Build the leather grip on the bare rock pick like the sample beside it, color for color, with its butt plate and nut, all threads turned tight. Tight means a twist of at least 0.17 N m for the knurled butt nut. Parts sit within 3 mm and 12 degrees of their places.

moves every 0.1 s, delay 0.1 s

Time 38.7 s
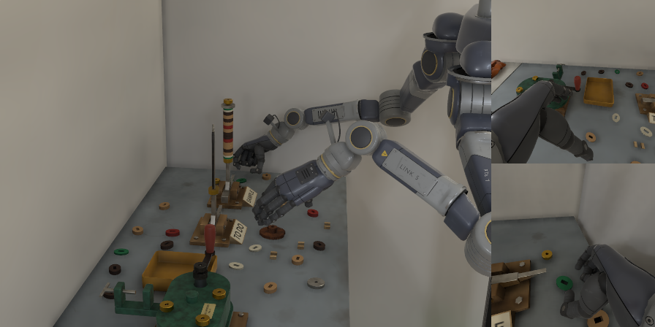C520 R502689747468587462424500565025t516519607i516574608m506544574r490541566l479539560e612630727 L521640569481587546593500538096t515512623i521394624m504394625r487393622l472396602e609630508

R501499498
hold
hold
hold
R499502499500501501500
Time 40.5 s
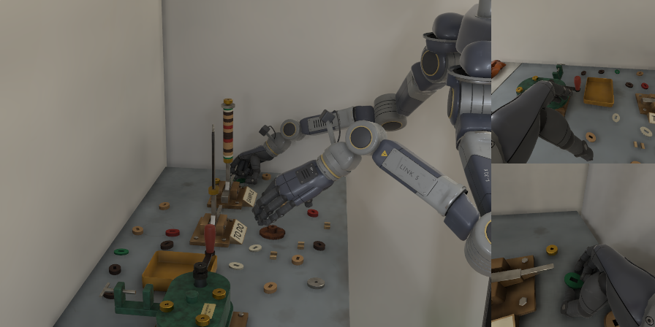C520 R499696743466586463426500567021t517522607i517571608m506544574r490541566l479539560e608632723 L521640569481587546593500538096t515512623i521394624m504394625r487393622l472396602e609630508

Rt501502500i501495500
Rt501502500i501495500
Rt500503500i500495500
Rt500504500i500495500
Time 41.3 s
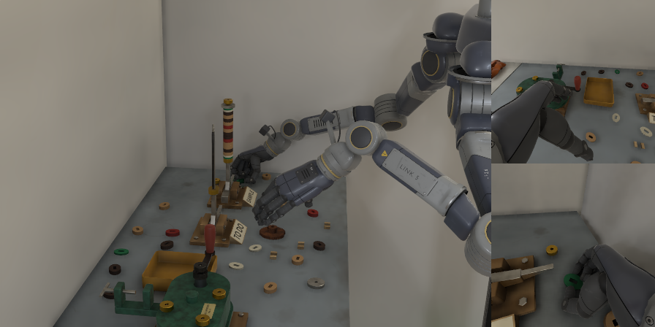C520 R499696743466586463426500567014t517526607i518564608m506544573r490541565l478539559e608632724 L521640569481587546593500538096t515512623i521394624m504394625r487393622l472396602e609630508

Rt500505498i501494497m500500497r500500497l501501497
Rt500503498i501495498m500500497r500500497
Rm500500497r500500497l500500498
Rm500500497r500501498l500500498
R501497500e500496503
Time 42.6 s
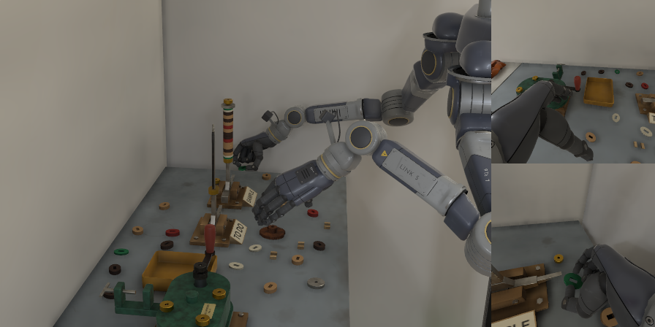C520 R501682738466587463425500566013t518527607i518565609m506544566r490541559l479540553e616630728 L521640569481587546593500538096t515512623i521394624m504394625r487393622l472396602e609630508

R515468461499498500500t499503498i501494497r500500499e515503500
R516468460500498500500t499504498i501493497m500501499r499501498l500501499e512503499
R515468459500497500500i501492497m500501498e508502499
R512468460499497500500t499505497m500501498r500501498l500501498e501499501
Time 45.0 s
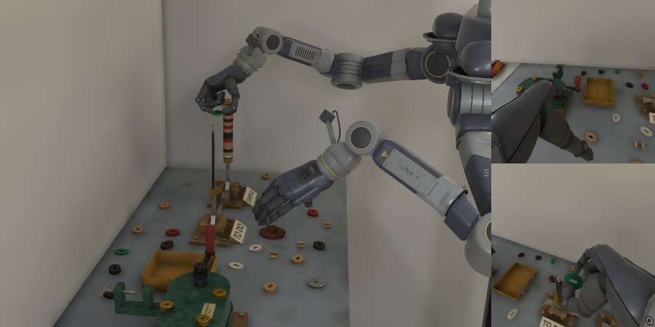C520 R484616657495586450400500510013t517526608i517565608m506544566r490541559l479541553e575601720 L521640569481587546593500538096t515512623i521394624m504394625r487393622l472396602e609630508

hold
R502500501
R502500502
hold
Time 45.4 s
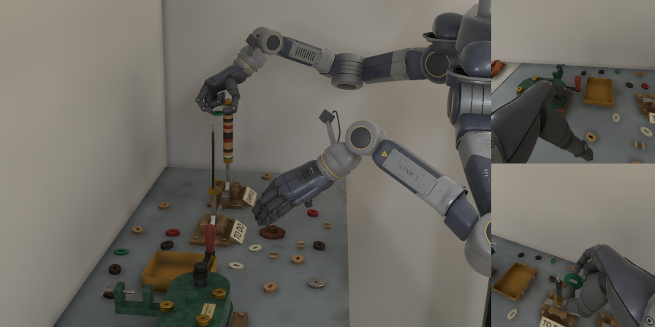C520 R484616657495586450401500510013t517526608i518565608m506544566r490541559l479541553e576601720 L521640569481587546593500538096t515512623i521394624m504394625r487393622l472396602e609630508

hold
hold
R500500498
R499500494500499500500
R498500489
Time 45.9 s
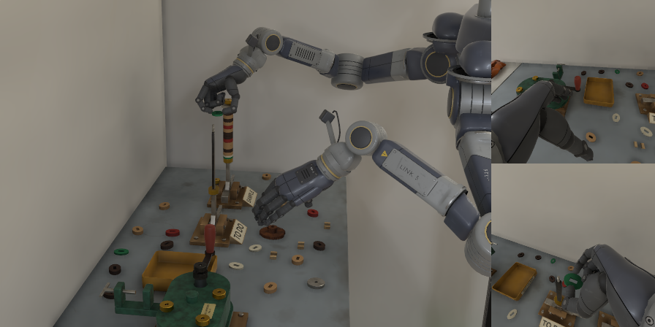C520 R483617656495586450400500510013t517526608i518565608m506544566r490541559l479541553e575601719 L521640569481587546593500538096t515512623i521394624m504394625r487393622l472396602e609630508

R496500485501499500500
R496502485501498500500
R497504487
R499507492
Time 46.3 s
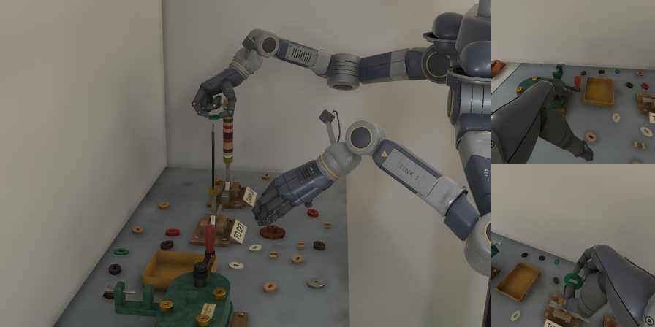C520 R481618650496587450400500507013t517526608i518565608m506544566r490541559l479541553e572601715 L521640569481587546593500538096t515512623i521394624m504394625r487393622l472396602e609630508

R500510496500500500500
R501512499
R502513501e502504501
R501514502t500503498
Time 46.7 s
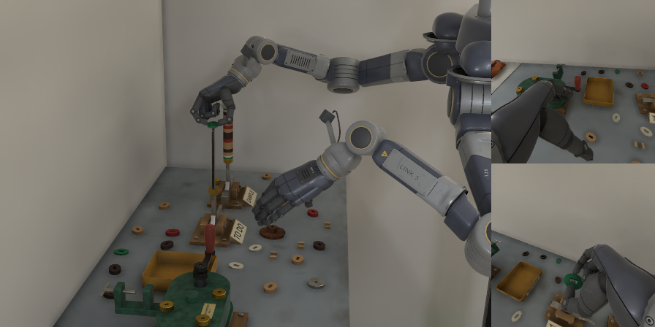C520 R481623649497587450400500507013t517526608i518565608m506544566r490541559l479541553e572603715 L521640569481587546593500538096t515512623i521394624m504394625r487393622l472396602e609630508

R501514501
R501519500l500500501
R501525500
R501531500
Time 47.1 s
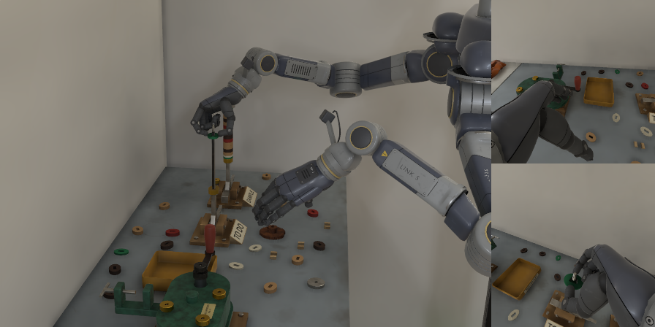C520 R481630649496587450400500507013t518526608i518564608m506544566r490542559l479541554e573606715 L521640569481587546593500538096t515512623i521394624m504394625r487393622l472396602e609630508

R501535501e505516497
R501536501e505515497
R501536501e505516496
R501536500500500500500
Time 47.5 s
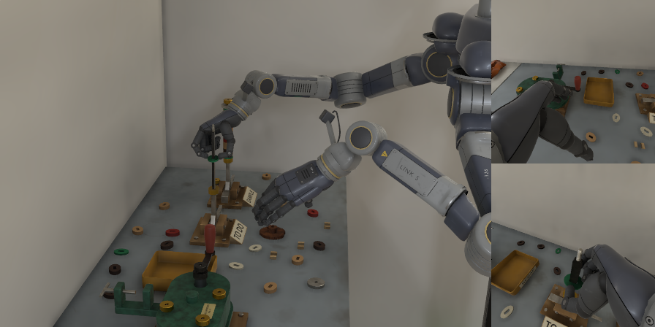C520 R481648649497587450400500507013t518526608i518564608m506544566r490542559l478541554e576615713 L521640569481587546593500538096t515512623i521394624m504394625r487393622l472396602e609630508

R501535500
R501531500
R501525501
R501515501
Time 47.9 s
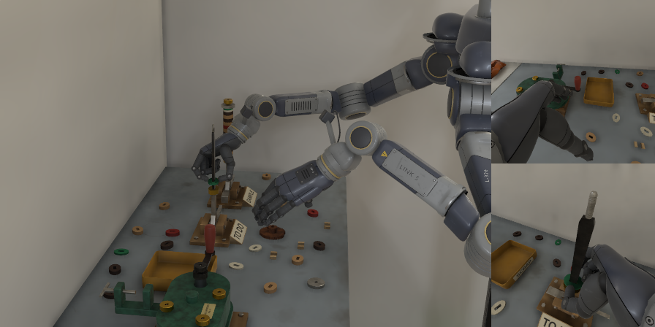C520 R481662649497587450400500507013t518526608i518564608m506544566r490542559l478541554e579622710 L521640569481587546593500538096t515512623i521394624m504394625r487393622l472396602e609630508

R501507500
hold
Rt499504497i501495498
Ri501494498r500501499l500500499
Rt499505497i501493498m500501498r500501498l500501498
Ri501493497
Rm500501498r500501498l500501498 Li499500500m500507500r500502500
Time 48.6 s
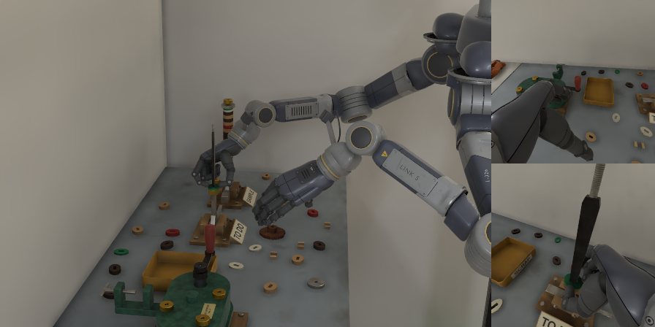C520 R481663649496587450400500507013t518526607i518564608m506545565r490542558l478541553e579623710 L521640569481587546593500538096t515512623i521394624m504394625r487393622l472396602e609630508

Rm500500498 Li497500500m500533494r500520501l501508504
Li495500500m501555473r501552487l503537506
Li495500500m502550457r502562457l507561486
Lm502526461r502540448l506552460
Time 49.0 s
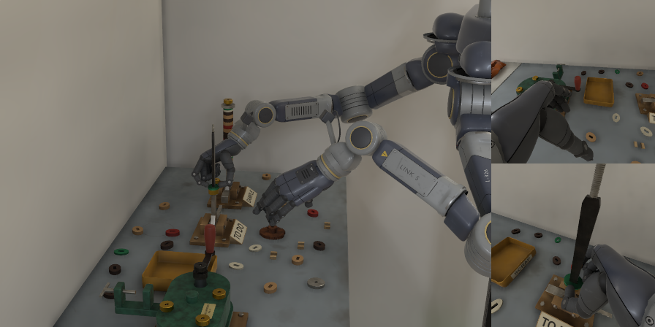C520 R481663649496587450400500507014t518526607i518564608m506545563r490543557l478542551e579623710 L521640569481587546593500538075t515512623i516395624m505449599r489447606l475436607e609630508

Lr502513462l504525456
Lm500502493r501501488l501504474
Lm500501495r500500498
Lr500500498
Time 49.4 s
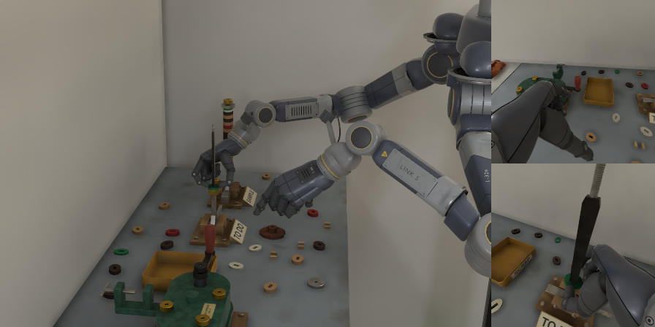C520 R481663649496587450400500507014t518526607i518564608m506545563r490543557l478542551e579623710 L521640569481587546593500538072t515512623i515395624m506457577r490460570l479462563e609630508

Rt498506496i501492497r500500499 Lr500499497l500500498
Rt498507496 Lr500500498
Lr500500498l500500498
Lr500500499
hold
R501500500
Ll500499499
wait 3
Rt499504498i501495498
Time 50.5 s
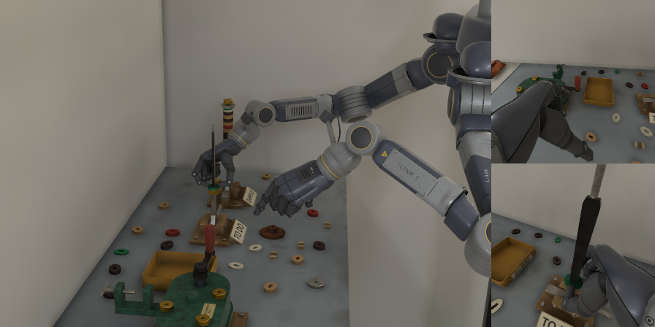C520 R481663649496587450400500507014t518526608i517565608m506545563r490543556l478542551e579623710 L521640569481587546593500538072t515512623i515395624m506457574r490460566l479461559e609630508

Rt500501500i500499500
Rt500498500i500501500
Rt500497500i500503500
Rt499495501i499505500
Rt499493500i499508500m500499502r500499502l500499501
Rt499496499i499507499m500499506r500498504l501498503
Rm500498507r500499503l501497504
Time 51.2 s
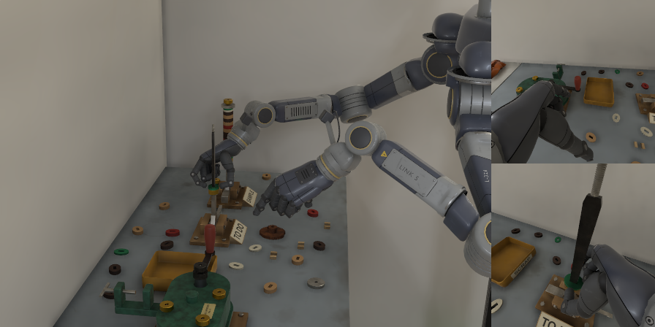C520 R481663649497587450400500507022t517521608i517570608m507544563r490543556l478542551e579623710 L521640569481587546593500538072t515512623i515395624m506457574r490460566l479461559e609630508

Rm500499507r500499506l501499505
Rm500500505
R501498501m500501504r500499505l501499503 L500500501500499500500t500493502i500513502
R501497503r500500502l500500502 L499502503500498500500t500488501i500517498
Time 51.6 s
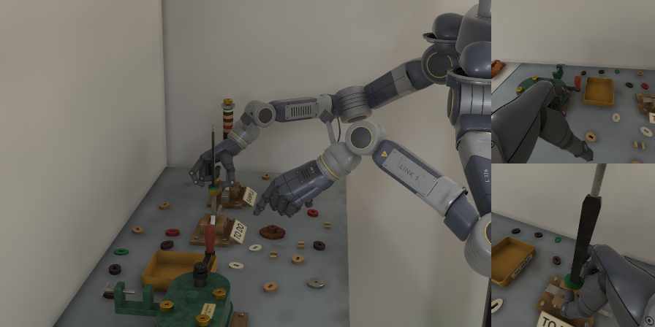C520 R481663649497587450400500507025t516519607i516574607m506543572r490541563l479539557e579623710 L521640569481587546593500538072t515512623i515395624m506457574r490460566l479461559e609630508

R502496505r500500502l500500502 L497506507500495500500t500489501i500515496
R504493508 L494510512500492500500t500490499i500512486
R507491512 L491514516500488500500t500491494i501512485
R513494518 L489517519500485500500t500489488i501510489
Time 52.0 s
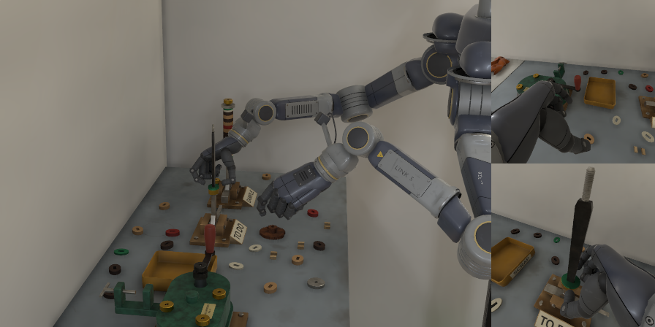C520 R482661652497587450400500507025t516519607i516574607m506544574r490541566l479539559e581622712 L518644573477587544589500546045t515497624i515418615m506457574r490460566l479461559e603635513

R522500522 L487520522500484500500t501489484i501503496
R532507524500499500500 L486522523500483500500t501490487i501502499
R539512524e538515517 L487525523499483501500t499496500i501506498m500500499r500500499e473513529
R543516521e542516515 L488529523499484501500t499503502i500501500m500499500r499500500e476511529
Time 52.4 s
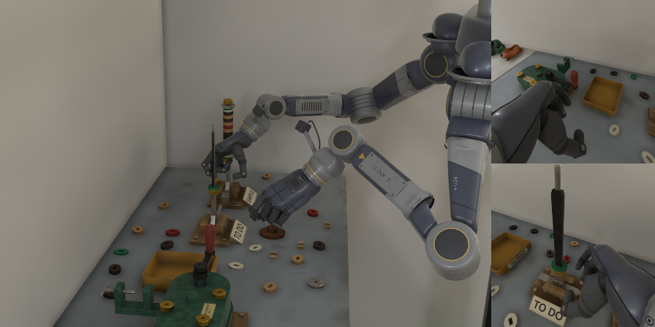C520 R490662660497587450400500507025t516519607i516574607m506544574r490541566l479539559e590626718 L513652581468587539577499564029t517484609i516424608m506457574r490460566l479461559e594641522

R545518518500499500500 L488533524500484500500t500498499i500501500m500499500r499500500e478510532
R546519516500498499500 L488537525500483500500t501490495i501507498m500500498r500500499l500500499e480509534
R543518514 L488540525500484500500t500500497i500499500m500501500r501500500l501500500e480506534
R538516512 L488540525500485501500t500500498e479504533
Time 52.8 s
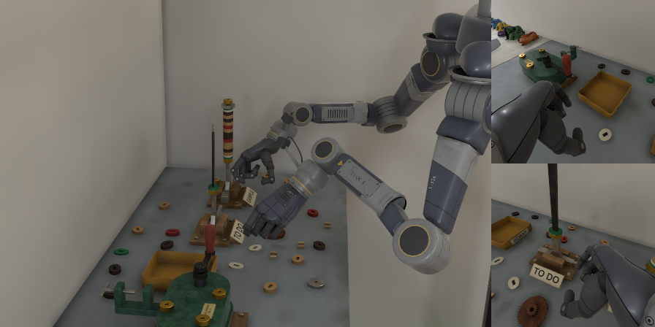C520 R512670669497587450400500506025t516519607i516574607m506544574r490541566l479539559e615636722 L506669593459587527556500583020t516479607i517431606m506456573r490460565l478461559e583646540

R530513510500499500500 L490537523500485501500m500500501r500500501l500500501e479501532
R520509506 L491532519501487500500e481498530
R511505503 L493524515501490500500e485497524
R504501500500499499500 L496516510500494500500
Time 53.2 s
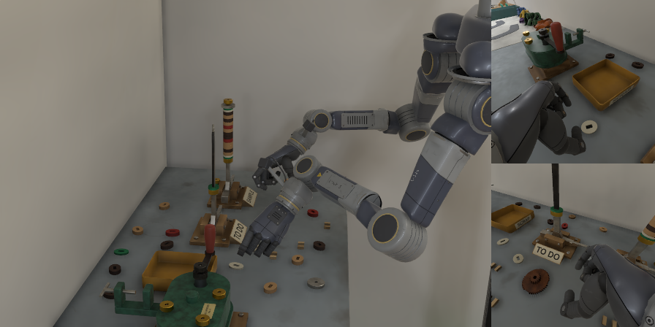C520 R523676673497587450400500505025t516519607i516574607m506544574r490541566l479539559e626639720 L501685602454587518537500593024t516481606i517426607m506457574r490460566l478461560e575646553

L498508505500497500500
L500503501
R501499500
L501499499
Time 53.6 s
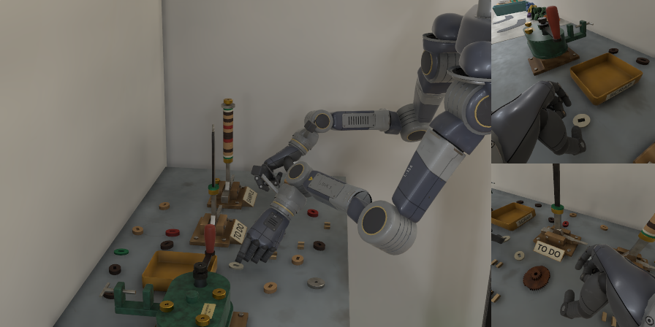C520 R524676673498587450400501504025t516519607i516574607m506544574r490541566l479539559e626639721 L500688604453587516533500595024t516480606i517426607m506457574r490460566l478461560e573645555

hold
hold
hold
R500499498
hold
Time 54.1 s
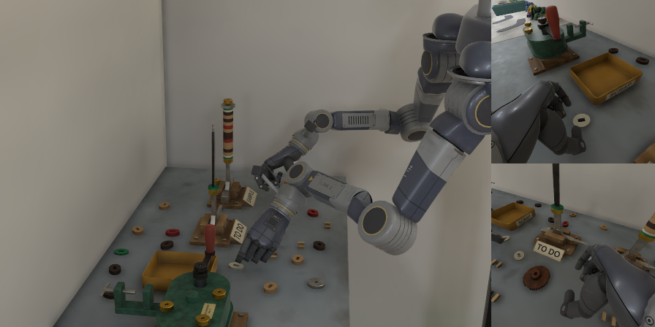C520 R524676673498587450400501504025t516519607i516574607m506544574r490541566l479539559e626639721 L500688604453587516533500594024t516480606i517426607m506457574r490460566l478461560e573645555

hold
hold
L499502500500499500500
L498506501500498500500
L496509501500497500500
